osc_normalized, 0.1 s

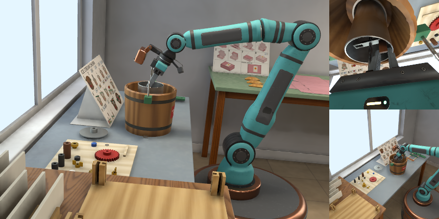R 500 75 225, 44 8 -89, -14 99 2, 21. Base. Camera 168 1664 645, 15 -94 -31, -98 -18 8

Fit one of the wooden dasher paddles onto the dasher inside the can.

[0.000, 0.000, -0.008, 0.000, 0.000, 0.000, 0.79, 0.000, 0.000, 0.000]
